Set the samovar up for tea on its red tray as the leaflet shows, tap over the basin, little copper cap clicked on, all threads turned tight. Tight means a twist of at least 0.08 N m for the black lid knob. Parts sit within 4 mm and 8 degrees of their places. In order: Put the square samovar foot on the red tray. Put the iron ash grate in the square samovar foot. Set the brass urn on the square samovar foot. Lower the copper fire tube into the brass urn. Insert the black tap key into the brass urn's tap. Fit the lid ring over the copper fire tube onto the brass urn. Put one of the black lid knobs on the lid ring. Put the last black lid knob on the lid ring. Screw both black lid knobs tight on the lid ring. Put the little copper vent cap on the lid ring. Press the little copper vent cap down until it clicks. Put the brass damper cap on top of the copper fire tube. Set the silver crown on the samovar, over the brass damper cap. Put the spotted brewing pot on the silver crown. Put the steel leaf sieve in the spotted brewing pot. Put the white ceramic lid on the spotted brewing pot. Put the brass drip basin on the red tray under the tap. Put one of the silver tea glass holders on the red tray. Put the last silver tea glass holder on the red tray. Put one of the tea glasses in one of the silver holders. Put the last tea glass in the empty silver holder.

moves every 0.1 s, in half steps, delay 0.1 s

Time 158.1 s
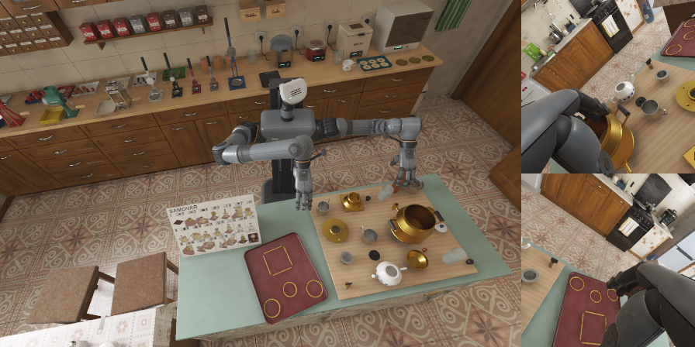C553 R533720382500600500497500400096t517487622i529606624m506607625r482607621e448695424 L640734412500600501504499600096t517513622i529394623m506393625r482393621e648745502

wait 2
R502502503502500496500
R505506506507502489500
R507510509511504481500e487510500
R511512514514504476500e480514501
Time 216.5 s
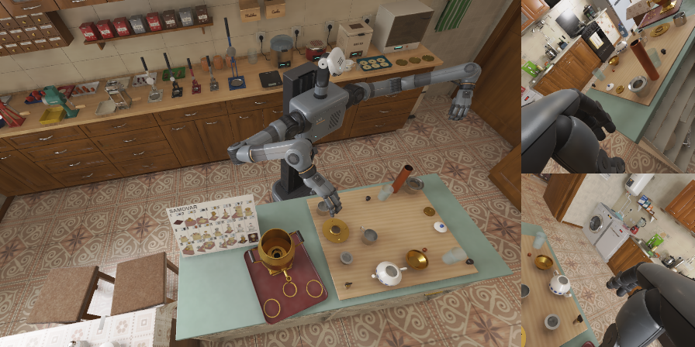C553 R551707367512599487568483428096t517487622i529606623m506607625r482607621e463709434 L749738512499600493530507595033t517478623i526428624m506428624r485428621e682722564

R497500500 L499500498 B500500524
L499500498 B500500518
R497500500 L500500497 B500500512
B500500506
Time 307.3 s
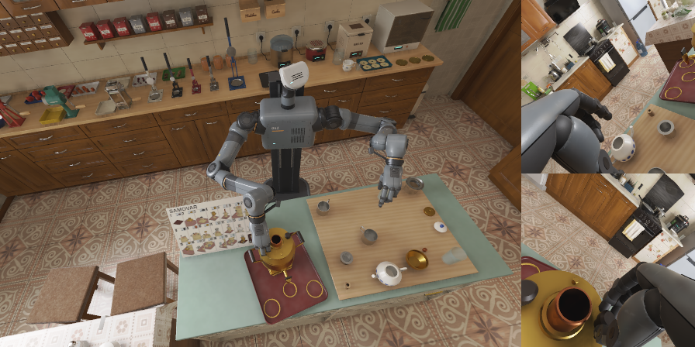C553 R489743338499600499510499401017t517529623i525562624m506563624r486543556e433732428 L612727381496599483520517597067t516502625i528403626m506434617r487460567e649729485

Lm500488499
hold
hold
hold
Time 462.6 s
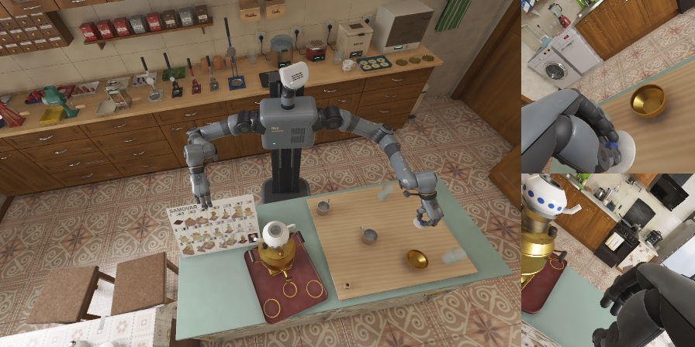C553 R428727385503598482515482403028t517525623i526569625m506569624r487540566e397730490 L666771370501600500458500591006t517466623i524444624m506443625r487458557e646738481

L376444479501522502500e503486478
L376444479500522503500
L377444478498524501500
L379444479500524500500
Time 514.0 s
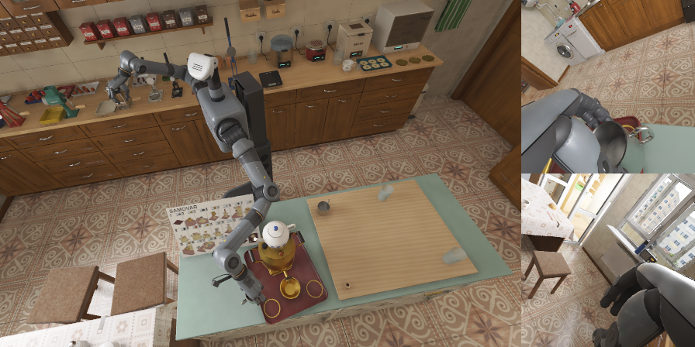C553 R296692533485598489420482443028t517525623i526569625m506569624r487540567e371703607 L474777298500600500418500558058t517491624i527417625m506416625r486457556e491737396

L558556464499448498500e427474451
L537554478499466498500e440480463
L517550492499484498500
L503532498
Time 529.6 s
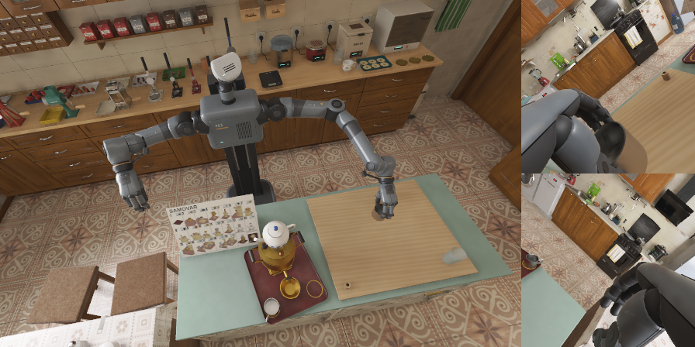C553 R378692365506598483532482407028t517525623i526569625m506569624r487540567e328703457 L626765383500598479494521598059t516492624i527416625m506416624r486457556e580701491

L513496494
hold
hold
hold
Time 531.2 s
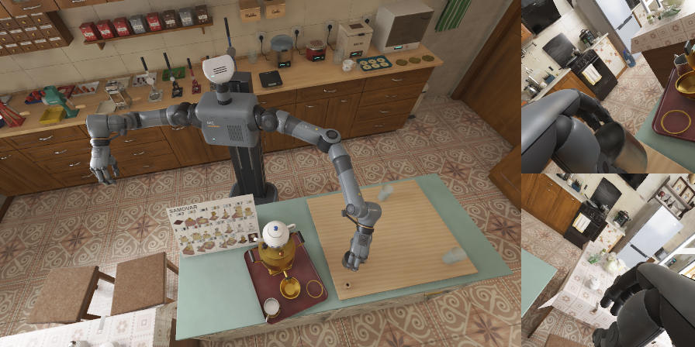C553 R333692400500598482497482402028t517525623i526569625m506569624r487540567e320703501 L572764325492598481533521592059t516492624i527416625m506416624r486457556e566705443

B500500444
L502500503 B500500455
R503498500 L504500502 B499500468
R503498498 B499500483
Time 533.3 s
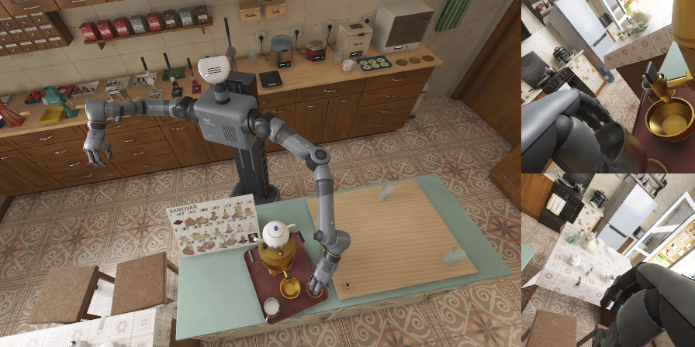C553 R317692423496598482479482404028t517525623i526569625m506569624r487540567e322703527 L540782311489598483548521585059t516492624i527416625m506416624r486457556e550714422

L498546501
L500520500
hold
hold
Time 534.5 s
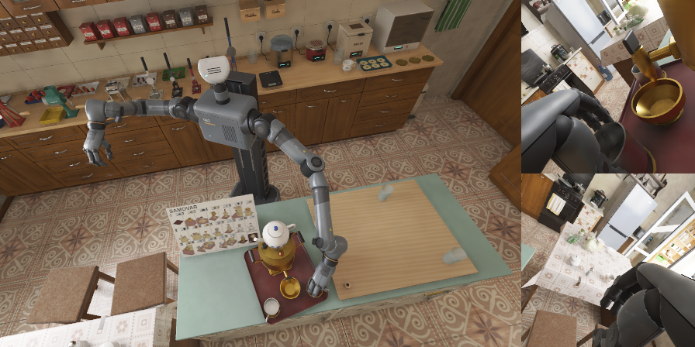C553 R317692423496598482479482404028t517525623i526569625m506569624r487540567e322703527 L540794311489598482548521585059t516492624i527416625m506416624r486457556e545721420

L505522496502500499500
L502524496503500500500
L502518496
L500514500
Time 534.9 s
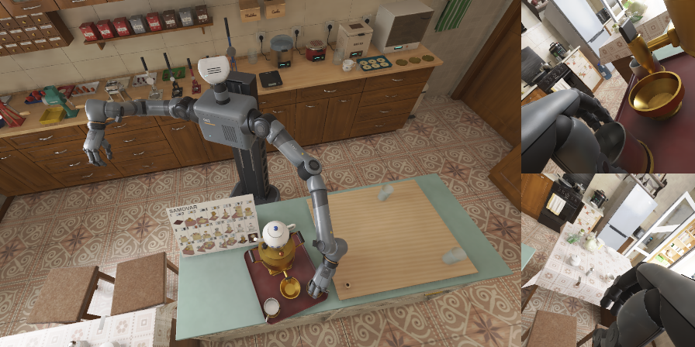C553 R317692422496598482479482404028t517525623i526569625m506569624r487540567e322703527 L541798310489598484548520586059t516492624i527416625m506416624r486457556e542723418

L500514503
hold
L500502500
hold
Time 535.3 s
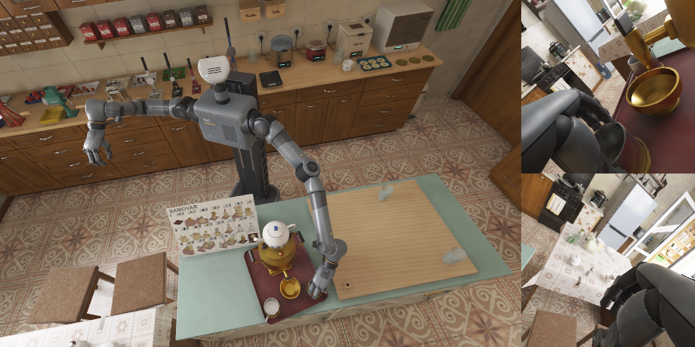C553 R317692423496598482479482404028t517525623i526569625m506569624r487540567e322703527 L541800310489598483548520586059t516492624i527416625m506416624r486457556e540725417

hold
L500500500t502485500i500507500m500506500
Lt501495500i500502500m500502500
L500498500t500501500i500499500m500499500
L500494500t500501500i500499500
L500476500t500502500i500498500m500498500
L502452499t500502500i500498500m500498500e530468515
L501430502t500505500i501494500m500494500r500501502
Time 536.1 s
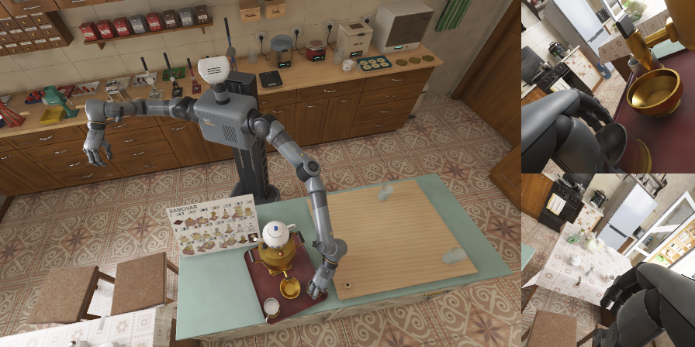C553 R317692422496598482479482404028t517525623i526569625m506569624r487540567e322703527 L541799310489598484548520586063t516495624i527415625m506415625r486457556e541724417

L501420502t500505500i501494500m500493500r500501505
L501432502t501503500m500495500r500503506
L500450500r500502506
L500476500i500499500r500501505
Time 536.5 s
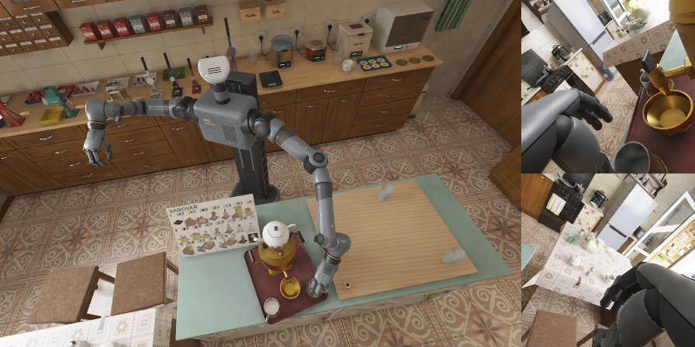C553 R317692423496598482479482404028t517525623i526569625m506569624r487540567e322703527 L541783310489598483548520586075t516499624i528408625m506408625r487459561e549715421

L499492498r500500504
hold
hold
B500500502
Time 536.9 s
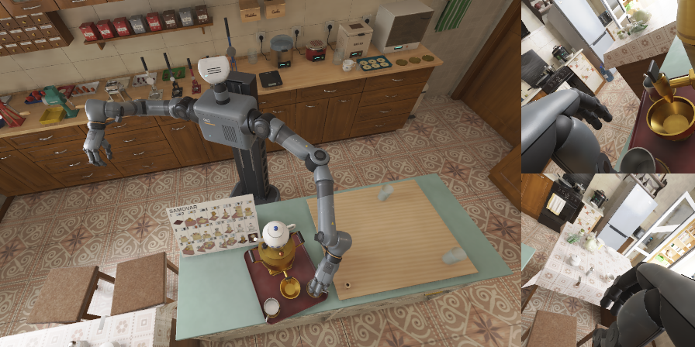C553 R317692422496598482479482404028t517525623i526569625m506569624r487540567e322703527 L541780310489598484548519586075t517499624i528408625m506407625r487460566e550713422

B500500511
B500500527
R503500498 L504500502 B500500546
L507502502 B500500559
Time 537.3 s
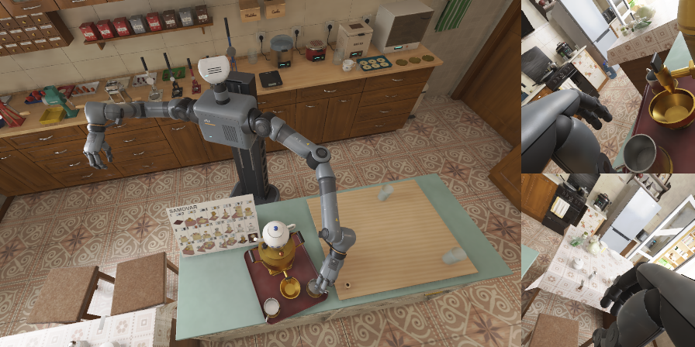C553 R320692416498598482484482403028t517525623i526569625m506569624r487540567e321703523 L550779315490598483544519588075t517499624i528407625m506407625r487460566e552713425

B500500564
B500500560
B500500549
B500500533
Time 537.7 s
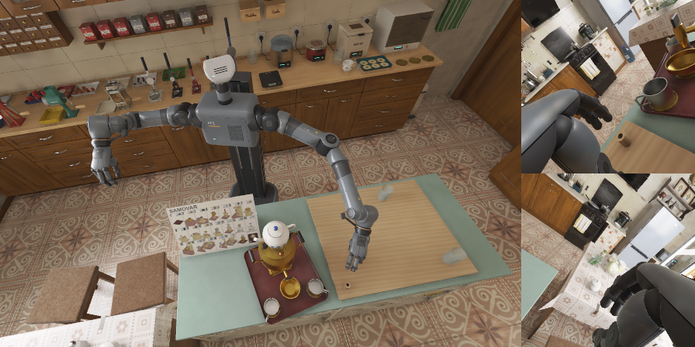C553 R340692394500598482502482402028t517525623i526569625m506569624r487540567e320702500 L584780337493598482527520594075t517499624i528408625m506407625r487460566e565713445

B500500514
R494500502 L495498497
hold
hold
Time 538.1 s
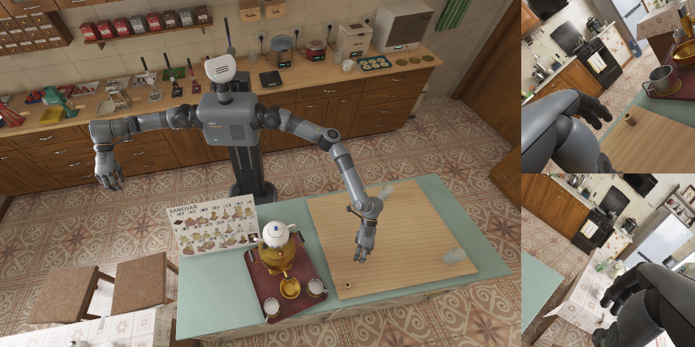C553 R344692389501598482506482402028t517525623i526569625m506569624r487540567e320703491 L590780342494598481523520595075t517499624i528407625m506407625r487460566e568713452

hold
hold
hold
Le497516502
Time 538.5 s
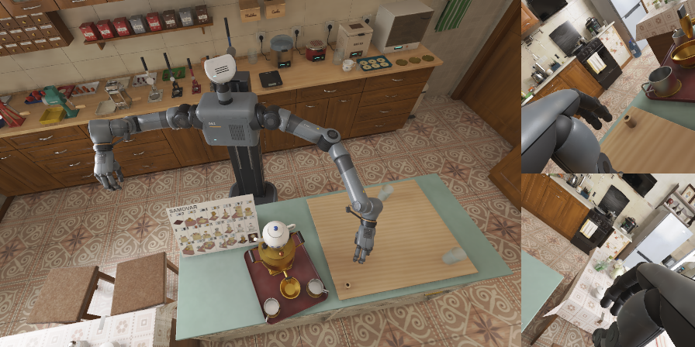C553 R343692390501598482506482402028t517525623i526569625m506569624r487540567e320703492 L590780342494598481523520595075t517499624i528407625m506407625r487460566e568713452

Le492532506
Le489540506
Le485542504
Le483544501
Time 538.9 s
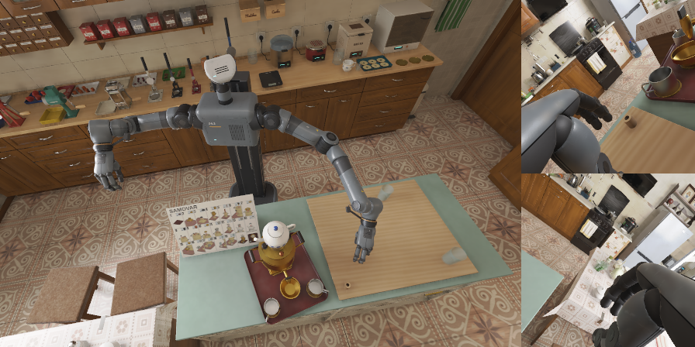C553 R343692390501598482506482402028t517525623i526569625m506569624r487540567e320703492 L590779342494598481523520595075t517499624i528407625m506407625r487460566e567718453

Le478544497
Le475544494
L501502502e481530495
Le490514497
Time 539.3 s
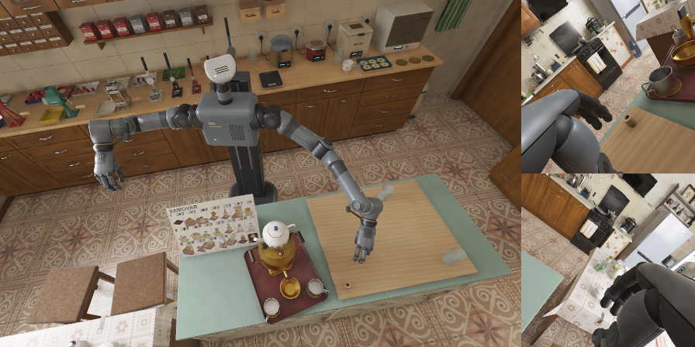C553 R343692390501598482506482402028t517525623i526569625m506569624r487540567e320703492 L590780342494598481523520595075t517499624i528407625m506407625r487460566e562728452

hold
hold
R498500501 L497498500
L500498500500498500500t500498500m500502500
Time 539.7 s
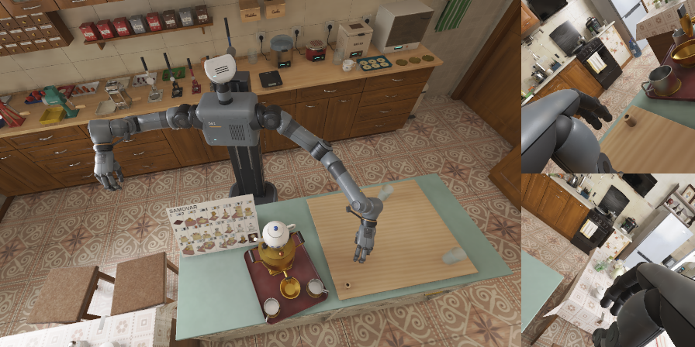C553 R343692390501598482506482402028t517525623i526569625m506569624r487540567e320703492 L590780342494598481523520595075t517499624i528407625m506407625r487460566e561730452

L514498517503486500500m500501500
L530498540504468502500t500492501i500503500m500504500r500500499
R501498502 L553494570504446502500t500499500i500502500m500501500r500500501
L567490590506430501500t500495500m500503500r500500499
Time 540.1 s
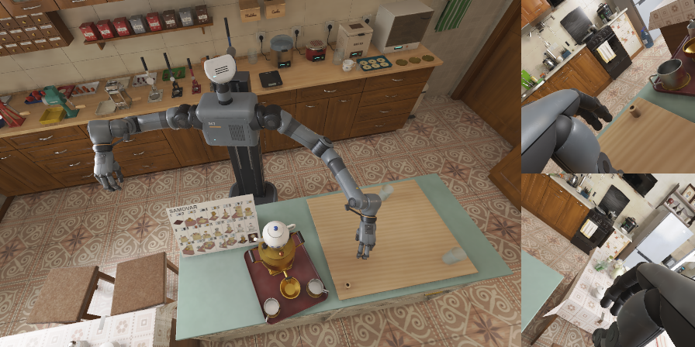C553 R343692389501598482506482402028t517525623i526569625m506569624r487540567e320703492 L594779348496598483506517598069t517495624i528409625m506410625r487460566e563730458

L571490599507422502500t500502500m500499500r500500501e508514596
L573490598505420503500t500502500
R499502498 L575492597505418503500m500499500
L576492598507418502500
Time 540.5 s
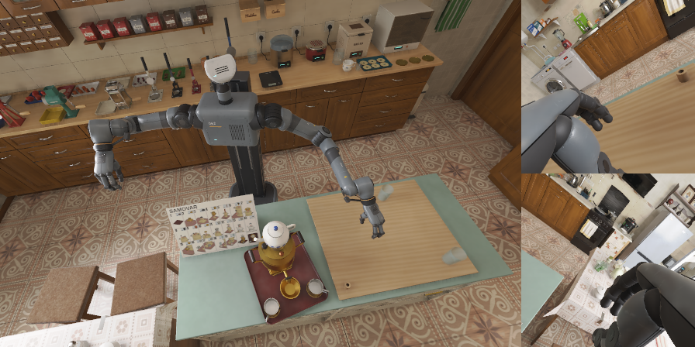C553 R343692390501598482506482402028t517525623i526569625m506569624r487540567e320703492 L610777369504599487451513586070t517496624i528409625m506410625r487460567e565733479

L578494601507418505500
L578494601507418505500
L578494601505418506500
R502500499 L578494604505418506500
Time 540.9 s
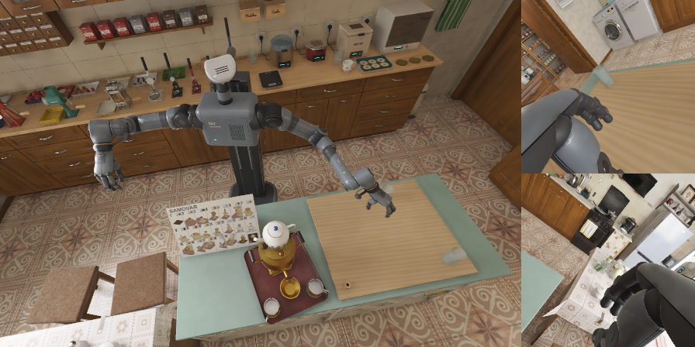C553 R343692390501598482506482402028t517525623i526569625m506569624r487540567e320703492 L627775391506600494410508543070t517496624i528409625m506410625r487460567e562738485

L577494603505418509500e503496482
L577494600505418509500e510486471
L577496600503418507500e513482462
L572502596503422507500e514478453
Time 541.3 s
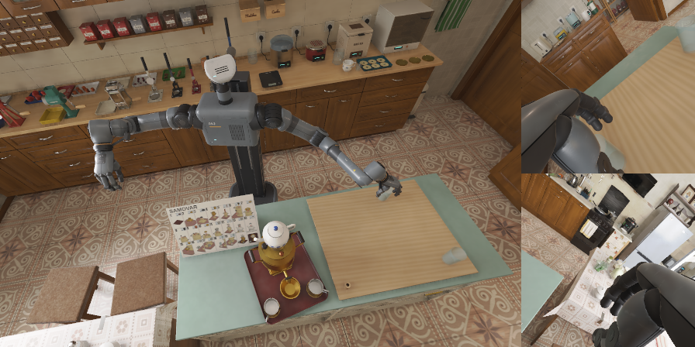C553 R343692390501598482506482402028t517525623i526569625m506569624r487540567e320703492 L644773413503600498401503484070t517497624i528409625m506410625r487460567e563737482

L551518570502442506500
L526536538502468503500
L508534517504486502500
R497500500 L500516503
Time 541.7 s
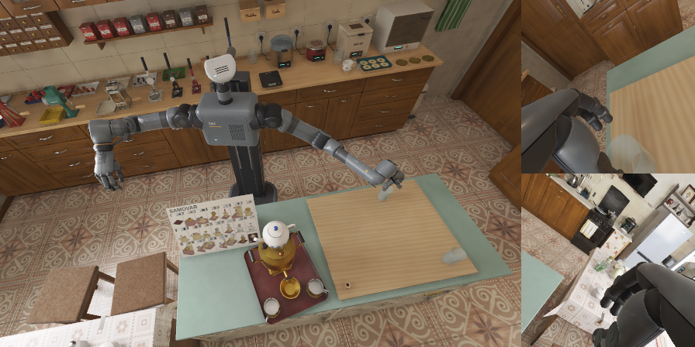C553 R344692390501598482506482402028t517525623i526569625m506569624r487540567e320703492 L654777426500600500413500450070t517497624i528409625m506410625r487460567e564734475

L499502498500500500500
R498500501
hold
hold
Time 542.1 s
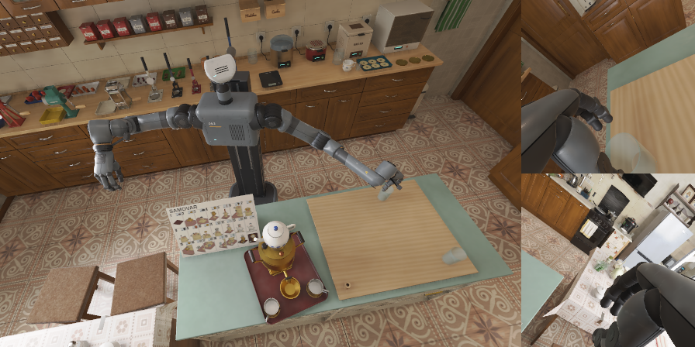C553 R343692390501598482506482402028t517525623i526569625m506569624r487540567e320703492 L654778426500600500414500449070t517497624i528409625m506410625r487460567e564734474

R502500499
hold
hold
L499502498
hold
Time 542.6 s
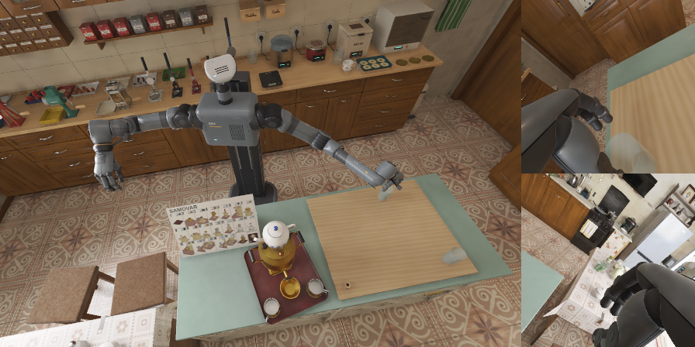C553 R343692390501598482506482402028t517525623i526569625m506569624r487540567e320703492 L654778425500600500414500449070t517497624i528409625m506410625r487460567e564734474

hold
hold
L498522501
L498546501
L498552501
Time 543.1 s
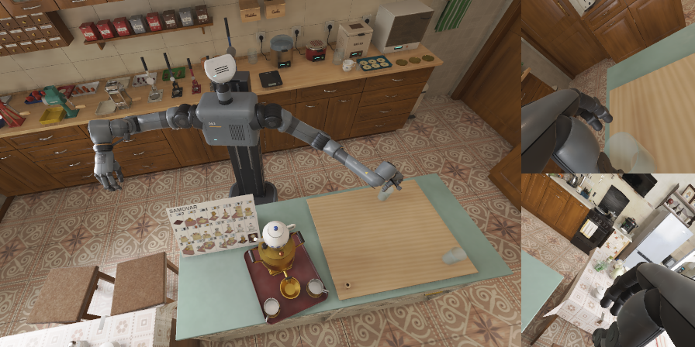C553 R343692390501598482506482402028t517525623i526569625m506569624r487540567e320703492 L654780425500600500414500450070t517497624i528409625m506410625r487460567e564735473

L500544500499500498500
L500526500
hold
hold
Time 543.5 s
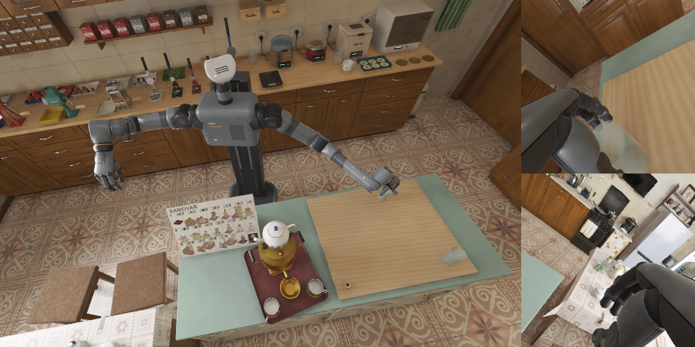C553 R343692389501598482506482402028t517525623i526569625m506569624r487540567e320703492 L654790426500600500414500449070t517497624i528409625m506410625r487460567e562737472

hold
L500502500t500499500i500502500m500503500
L500504500t500497500i500504500m500505500
L500504500m500505500
Lt500497500i500504500m500505500
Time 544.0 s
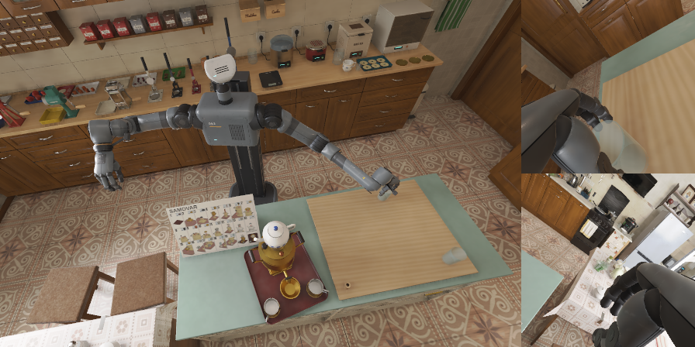C553 R343692389501598482506482402028t517525623i526569625m506569624r487540567e320703492 L653790426500600500414500450068t517496624i527411625m506412625r487460567e562737472

Lt500497500i500504500m500505500
Lt500497500i500504500m500505500
Lt500497500i500504500m500505500
Lt500497500i500504500m500505500
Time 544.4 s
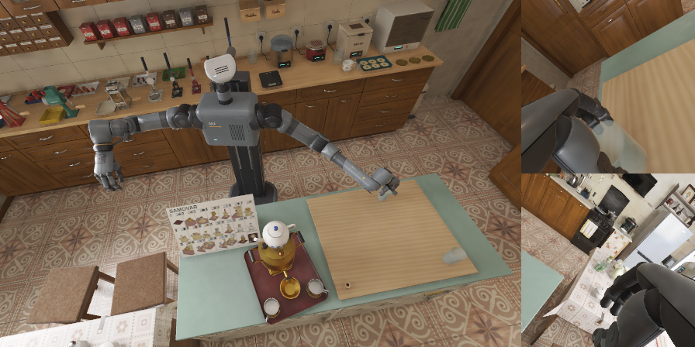C553 R343692390501598482506482402028t517525623i526569625m506569624r487540567e320703492 L653790426500600500414500450059t517492624i527416625m506418625r487460567e562737472

Lt500502500i500504500m500500499
R498500501 L499498498i500505500m500499500
L499496498i500505500
L500490500t500499500i500501500m500501500
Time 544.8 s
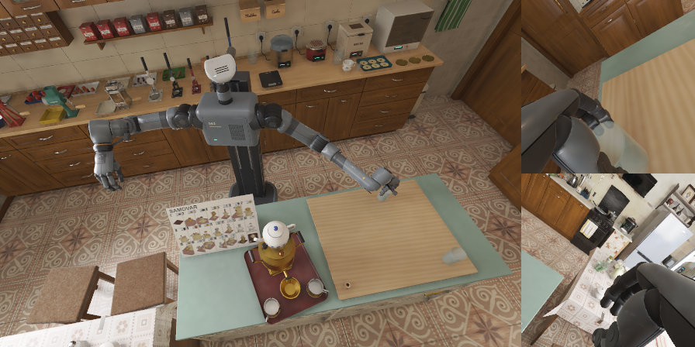C553 R343692390501598482506482402028t517525623i526569625m506569624r487540567e320703492 L653790425500600500414500449057t517493624i527420625m506419624r487460567e562737472

L500470500t500493500i500501500m500504500r500500498
L501446502t500488500i500503500m500506499r500500497
R500500500 L501416502t500487499i500505499m500506499
L500392500t501487499i500506499m500507498r500500497e520472515
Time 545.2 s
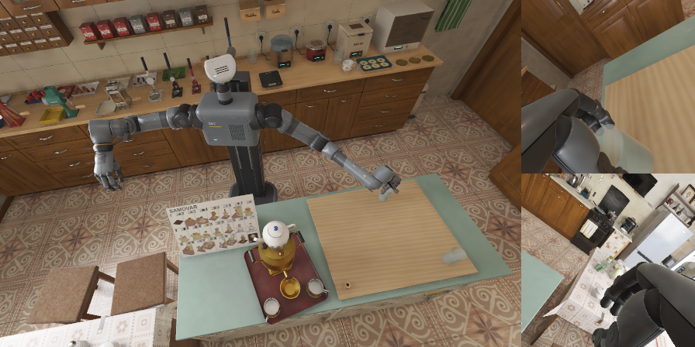C553 R343692390501598482506482402028t517525623i526569625m506569624r487540567e320703492 L654784425501600500414500450055t517492624i526421625m506419625r487460565e563736473

L500380500i500507499m500508498r500500497e523464510
L498376501r500500497e522462503
L498376501m500507499r500500497e522458495
L500376500
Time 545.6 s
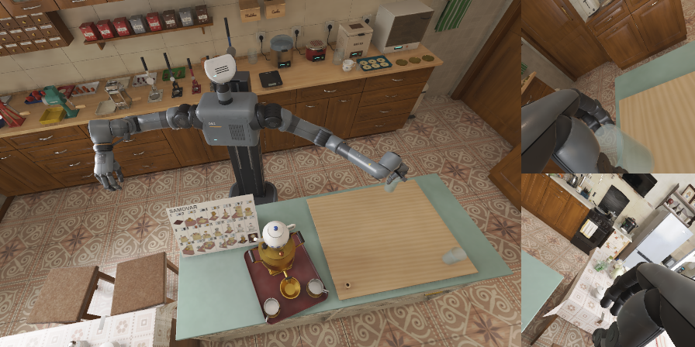C553 R343692390501598482506482402028t517525623i526569625m506569624r487540567e320703492 L654763425501600500414501450054t517492624i526422625m506420624r487460562e567729475

L501376502500498500500i500505499r500500497
L503378507501492502500
L508384517501484502500
L514394524500476500500r500499499
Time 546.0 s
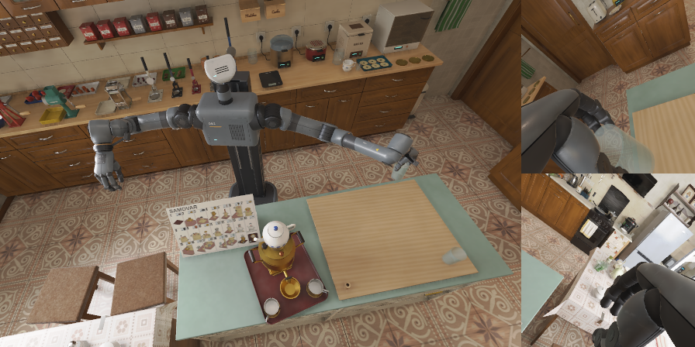C553 R343692390501598482506482402028t517525623i526569625m506569624r487540567e320703492 L654732426500600500415500447054t517492624i526422625m506420625r487460559e572719472

L516420526500474500500
L512448521502478499500e506450488
L507476512502488499500r500499499e505472493
Le502492496
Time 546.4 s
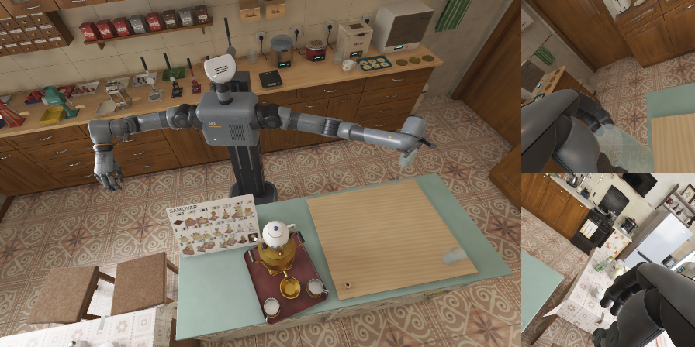C553 R343692390501598482506482402028t517525623i526569625m506569624r487540567e320703492 L657714431500600500425500433054t517492624i526422624m506420625r487459558e574705466

L500500500
hold
L500496500
L500482500
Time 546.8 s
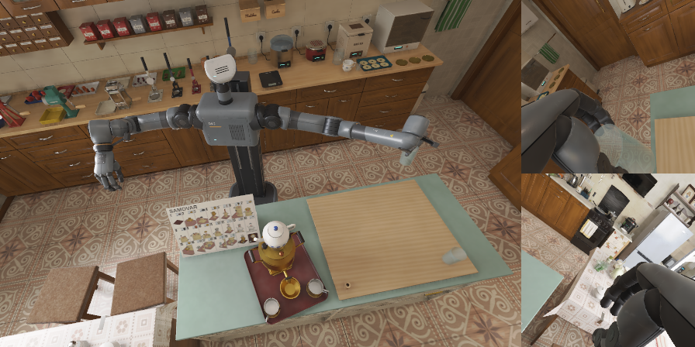C553 R343692389501598482506482402028t517525623i526569625m506569624r487540567e320703492 L657714432500600501426501432054t517492624i526422624m506420625r487458557e574704466

L498470501
L498466501
L500468500
L499480498
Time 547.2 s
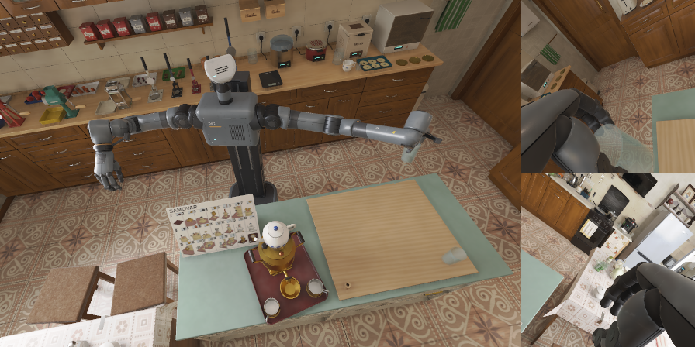C553 R343692390501598482506482402028t517525623i526569625m506569624r487540567e320703492 L657708432501600501427501432054t517492624i526422624m506420625r487458557e574701465

hold
hold
L501500502
B500500499
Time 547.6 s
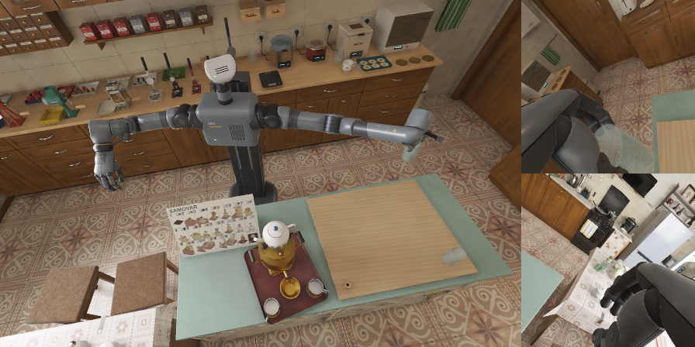C553 R343692390501598482506482402028t517525623i526569625m506569624r487540567e320703492 L657706432501600501426501432054t517492624i526422624m506420625r487458557e574699464

B500500495
B500500486
B500500475
R497500502 L498498497 B499500465
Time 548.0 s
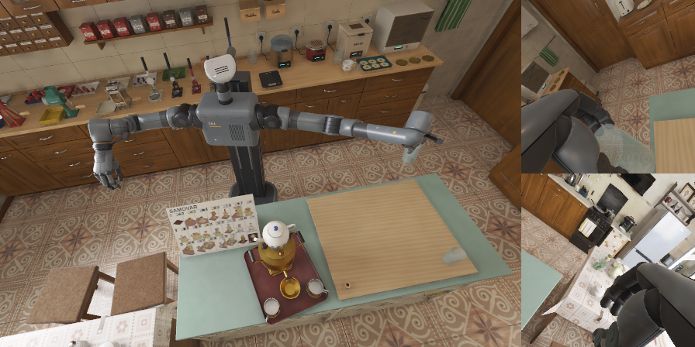C553 R341692392501598482504482402028t517525623i526569625m506569624r487540567e320703494 L656706427500600500425501434054t517492624i526422624m506420625r487458557e574699463

B499500457
L496496498 B499500450
B499500443
R498500501 B499500436
